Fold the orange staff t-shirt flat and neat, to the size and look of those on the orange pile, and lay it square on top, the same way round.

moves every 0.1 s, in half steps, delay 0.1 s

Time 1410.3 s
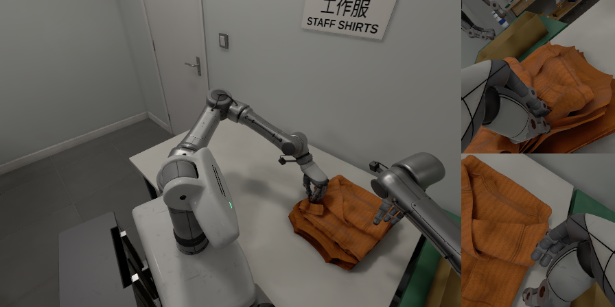C539 R615652355472594482580534549041t514522634i525579636m507579635r489580631e613612262 L580678399508599489438513577000t517459635i526444636m510442637r489447632e485603456

L502490498t506456477
Lt506456477m495515492
Lt506456477
Lt506456477
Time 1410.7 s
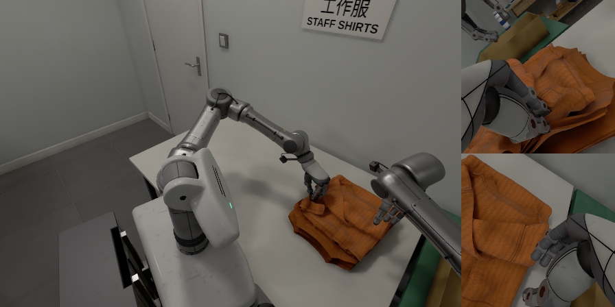C539 R615652355472594482580534549041t514522634i525579636m507579635r488580631e613612262 L580676399508599489438513577000t517459635i526444636m509442637r489447632e485602456

Lt506456476
Lt506456477
Lt506457477
L496502499t506457477
L496506499502500502500t506457477
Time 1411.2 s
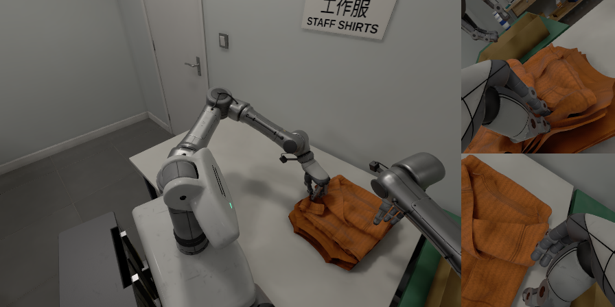C539 R615652355472594482580534549041t514522634i525579636m507579635r488580631e613612262 L580676399508599489438513577000t517459635i526444636m503444636r489448632e485602456

L494510499504500501500t506457477
L496512499505500503500t506457477
L494514499505500503500t506457477
L494514501507500503500t506457477
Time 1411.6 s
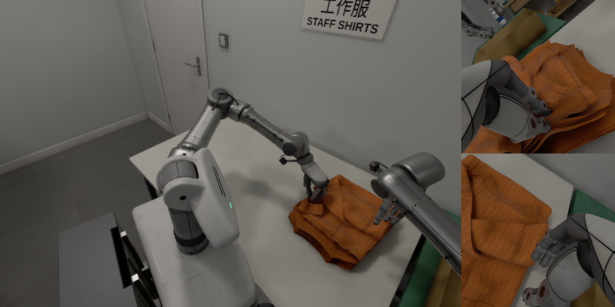C539 R615652355472594482580534549041t514522634i525579636m507579635r489580631e613612262 L580679399506599491438511578000t517459635i526444636m503444636r489448632e486602455

L494516501507500503500t506457477
L494516501507500503500t506457477
L494514499505500505500t506457477
L494512499505500505500t506456477
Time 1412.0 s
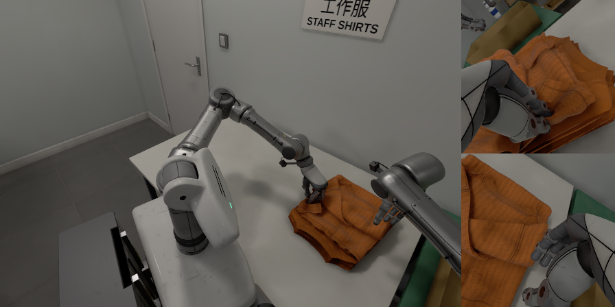C539 R615652355472594482580534549041t514522634i525579636m507579635r488580631e613612262 L579682399504600496438506578000t517459635i526444636m503444636r489448632e487602455

L494512501505500503500t506456477
L496512501505500503500t506456477
L496510501505500503500t506457477
L496508501t506457476
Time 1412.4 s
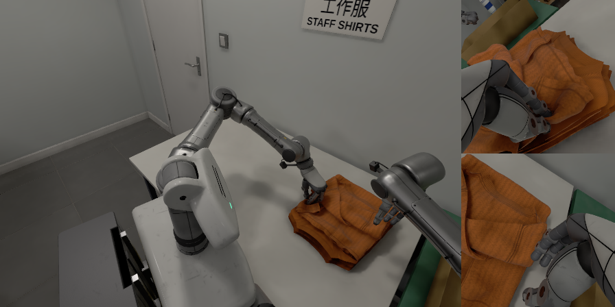C539 R615652355472594482580534549041t514522634i525579636m507579635r488580631e613612262 L578685400501600499438502578000t517459635i526444636m503444636r489448632e489601454

L496504499502500502500t506457476
Lt506456476
Lt506456476
Lt506457476
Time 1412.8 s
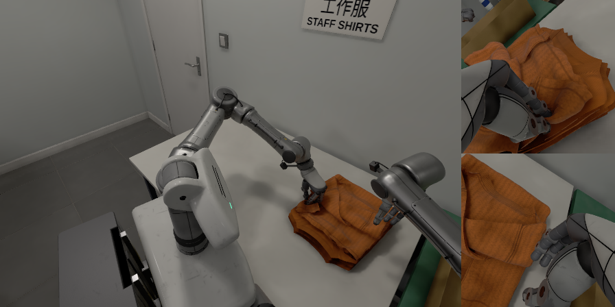C539 R615652355472594482580534549041t514522634i525579636m507579635r488580631e613612262 L578686400500600500438500578000t517459635i526444636m503444636r489449632e490601454

Lt506457477
L498500500t504468484i495517492m503507495r500495500
Lt499496496i498496499m503490500r500479503
L496500503t497518500i498477501m503480500r500477501
L496498503t496523500i497476500m502479500r500477499
L496496503t496525500i498477498m502480499r500485498
